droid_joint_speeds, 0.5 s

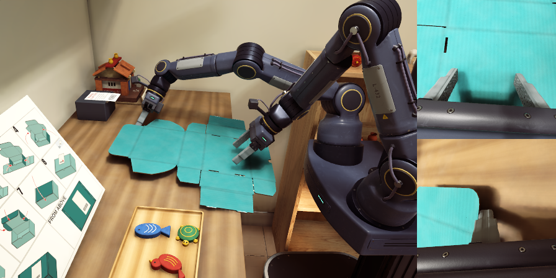R joints -2 71 -54 41 78 69 -43, 745 -247 854, 43 52 -74, 14 -84 -52, 0. L joints -52 44 -1 118 -92 38 123, 414 -76 866, 65 -7 -75, -12 -99 -1, 88. Torso joints 448. Base. Camera 567 791 1393, -6 -87 -49, -100 4 5

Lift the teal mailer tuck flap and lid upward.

[-0.02, -0.03, 0.00, 0.02, -0.01, 0.01, 0.01, 1.00, 0.01, 0.20, -0.06, 0.01, -0.47, 0.11, 0.50, 0.20, 0.000, 0.000, 0.000, 0.000]
